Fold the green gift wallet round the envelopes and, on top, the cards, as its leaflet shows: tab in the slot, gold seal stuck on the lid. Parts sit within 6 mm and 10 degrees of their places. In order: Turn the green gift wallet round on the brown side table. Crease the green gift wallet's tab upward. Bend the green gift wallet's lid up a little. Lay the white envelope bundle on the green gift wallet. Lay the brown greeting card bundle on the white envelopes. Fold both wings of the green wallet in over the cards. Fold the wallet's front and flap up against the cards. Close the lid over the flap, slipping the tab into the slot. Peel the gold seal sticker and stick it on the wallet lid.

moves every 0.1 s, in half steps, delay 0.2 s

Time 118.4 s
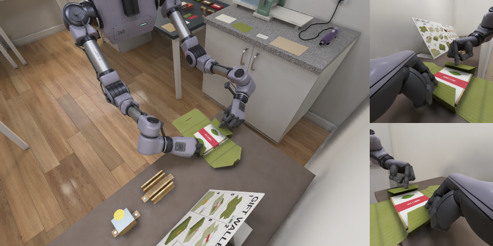C551 R509680368547576546588465467000t521544581i520546624m505543574r489540566l473538560e421656420 L539680390442575468493535593000t521456580i520453625m505457575r489460566l473463560e513654488

R456454466 L544454532
R458444466 L544444532
R472460478 L530460521
L512484509
R498500502
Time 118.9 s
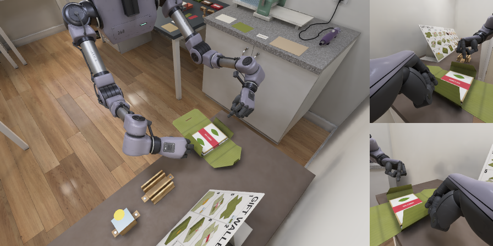C551 R498667360547576545588465467000t521544581i520548625m505543574r489540566l473538560e414654413 L550668398443575468493535593000t521456580i520453624m505457575r489460566l473463560e521651493

Ri500499500
hold
hold
Lt500500503i500495502
Lt499505521i503472505m500495512r500500505l500500501
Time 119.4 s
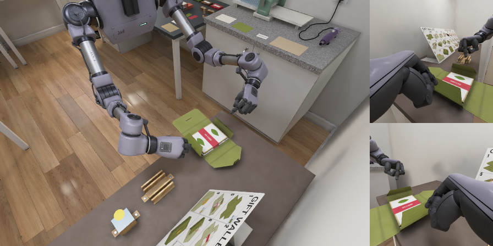C551 R498667359547576546588465467000t521544581i520547624m505543574r489540566l473538560e414654412 L551667399442575468493535594000t521456580i520453624m505457575r489460566l473463560e521651493

Lt497526540i505444499m500471534r500491527l500501514
Lt495555537i507427483m500433536r497453547l496478540
Lt496577505i506441477m500418516r493415532l487436538
Lt498556491i503469481m500439497r493424510l482414506
Lt499529486i501491492r496456491l486434482
